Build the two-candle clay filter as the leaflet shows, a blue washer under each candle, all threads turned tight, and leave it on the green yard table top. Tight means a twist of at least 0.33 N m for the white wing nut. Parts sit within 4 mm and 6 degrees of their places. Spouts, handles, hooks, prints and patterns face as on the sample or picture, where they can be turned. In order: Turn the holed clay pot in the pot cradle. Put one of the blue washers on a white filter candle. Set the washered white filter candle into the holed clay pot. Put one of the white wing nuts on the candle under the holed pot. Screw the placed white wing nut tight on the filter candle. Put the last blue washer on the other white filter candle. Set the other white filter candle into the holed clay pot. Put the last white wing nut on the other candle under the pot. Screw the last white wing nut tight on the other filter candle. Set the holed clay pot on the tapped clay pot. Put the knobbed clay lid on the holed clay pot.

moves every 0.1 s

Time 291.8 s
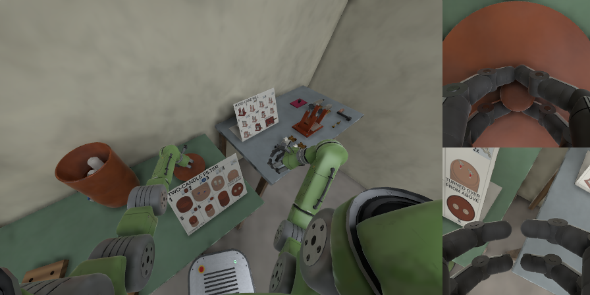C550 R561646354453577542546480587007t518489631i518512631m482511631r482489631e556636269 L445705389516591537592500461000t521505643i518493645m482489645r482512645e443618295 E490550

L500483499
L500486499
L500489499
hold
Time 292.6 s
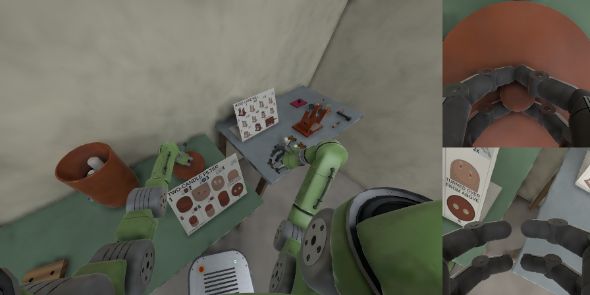C550 R561646354453577543546480587007t518489631i518512631m482511631r482489631e556636270 L445700390516591537592500461000t521505643i518493645m482489645r482512645e443618293 E490550

L487478499500496500500
L480466499500494500500
L476460498499493500500
L473454498499492500500
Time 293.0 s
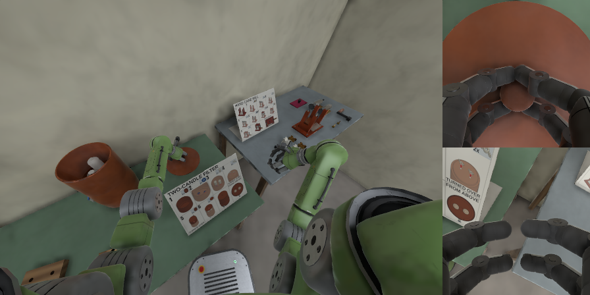C550 R561646354453577543546480587007t518489631i518512631m482511631r482489631e556636270 L436686390513592538595499469000t521505643i518493645m482489645r482512645e441615291 E490550

L472454497499491500500
L472453497499490500500e492488498
L473452496499490500500
L473452495500490501500
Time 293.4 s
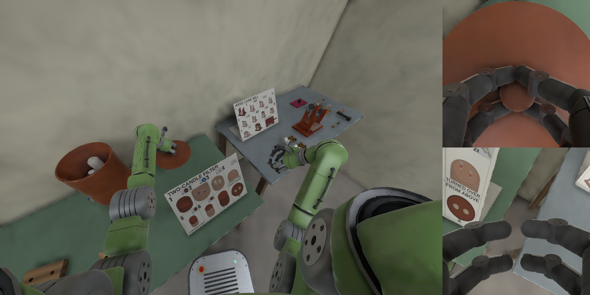C550 R561646354453577543546480587007t518489631i518512631m482511631r482489631e556636270 L425667388507592538599499483000t521505643i518493645m482489645r482512645e438609289 E490550

L473452494500491501500
L473452493500491502500
L473451492500490502500
L474452492501489502500
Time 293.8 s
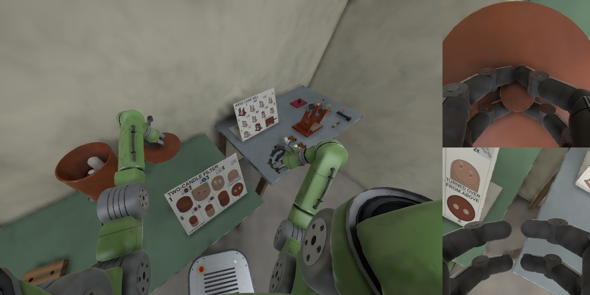C550 R561646354453577543546480587007t518489631i518512631m482511631r482489631e556636270 L413647386500592539600502497000t521505643i518493645m482489645r482512645e435602288 E490550

L474452492501489502500
L474452491501490502500
L473453490501490502500
L472456489501490502500
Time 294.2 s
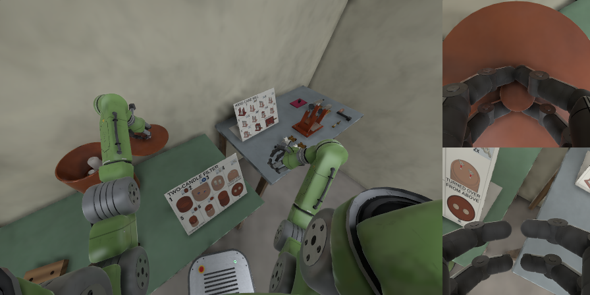C550 R561646354453577543546480587007t518489631i518512631m482511631r482489631e556636270 L402628383491591540599504512000t521505643i518493645m482489645r482512645e432594287 E490550

L469459487501489502500
L465467483500489502500
L460475479500489502500
L458484475500490501500
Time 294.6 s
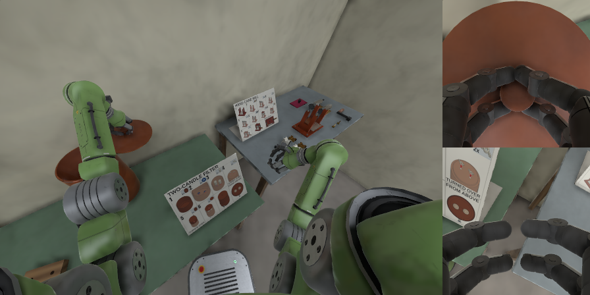C550 R561646354453577543546480587007t518489631i518512631m482511631r482489631e556636270 L387616376483591539596506527000t521504643i518493645m482489645r482512645e428588286 E490550

L456489473500489500500
L456494471500489499500
L456496470501489499500e483501490
Re499498500 L457500469501489499500e484506490
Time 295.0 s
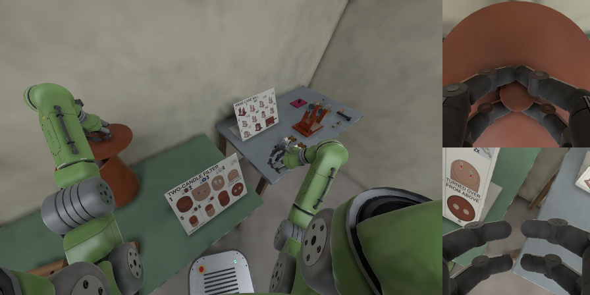C550 R561646354453577543546480587007t518489631i518512631m482511631r482489631e557636270 L368614364479591536591505542000t521504643i518493645m482489645r482512645e421586281 E490550

L458503468501488498500e484505491
L461504468501488498500e485502489
L464507468501489498500
L471505473500491498500
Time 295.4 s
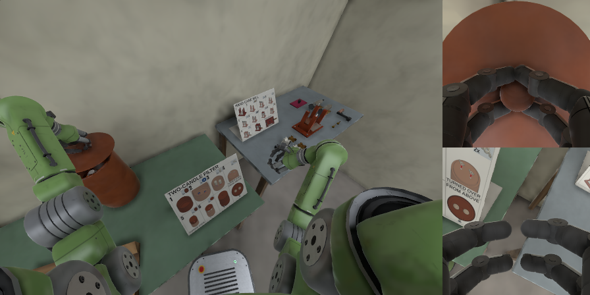C550 R561646354453577543546480587007t518489631i518512631m482511631r482489631e557636270 L351618351476591534583501556000t521504643i518493645m482489645r482512645e415589276 E490550

L479503479500493499500
L490500488
L498500495500499500500
hold
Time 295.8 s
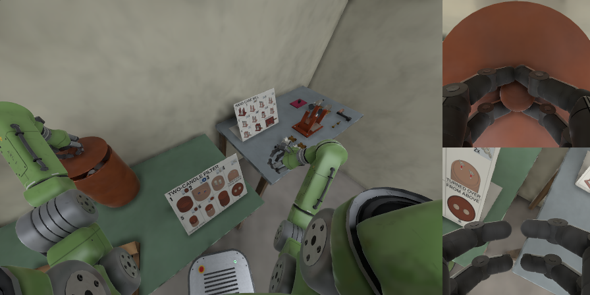C550 R561646354453577543546480587007t518489631i518512631m482511631r482489631e557636270 L347619347476591533580500560000t521504643i518493645m482489645r482512645e413589275 E490550

hold
hold
hold
L502497498
hold
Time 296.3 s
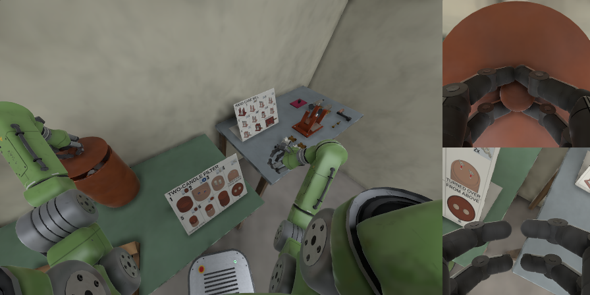C550 R561646354453577543546480587007t518489631i518512631m482511631r482489631e557636270 L347619347476591533580500560000t521504643i518493645m482489645r482512645e413589274 E490550

hold
L502498499
hold
hold
L501500499
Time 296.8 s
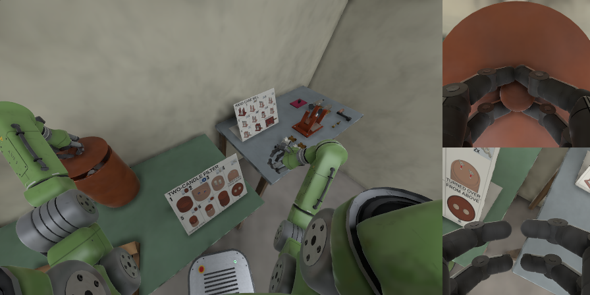C550 R561646354453577543546480587007t518489631i518512631m482511631r482489631e557636270 L347619347476591533580500560000t521504643i518493645m482489645r482512645e413589274 E490550

L500503499
L500507500
L499508500499500499500
L500507500
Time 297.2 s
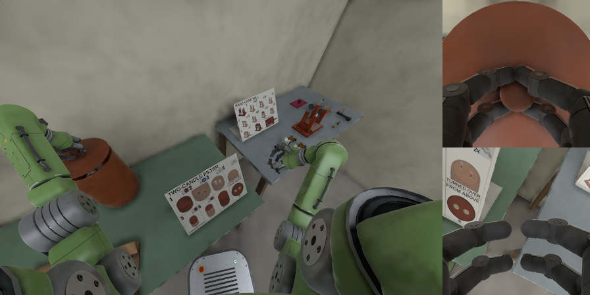C550 R561646354453577543546480587007t518489631i518512631m482511631r482489631e557636270 L347622348476592532580500560000t521504643i518493645m482489645r482512645e412590275 E490550

L500504500
L501502499
L501499498500500500500
hold
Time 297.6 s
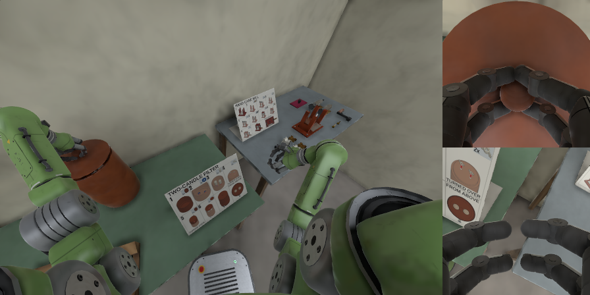C550 R561646354453577543546480587007t518489631i518512631m482511631r482489631e557636270 L347624348477592532580500560000t521504643i518493645m482489645r482512645e412590275 E490550

hold
L501499499
L501500499
L501502499
L501504499
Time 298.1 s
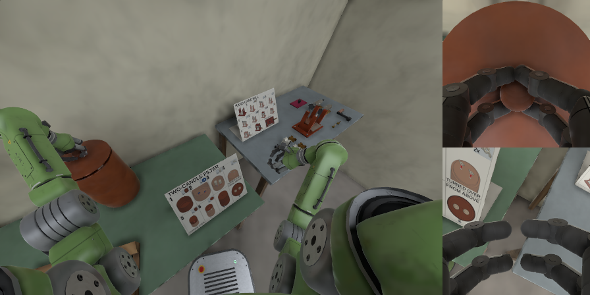C550 R561646354453577543546480587007t518489631i518512631m482511631r482489631e557636270 L346625348477592531580500560000t521504643i518493645m482489645r482512645e412591275 E490550

L502505498
L502504498
L501503499
L501502499
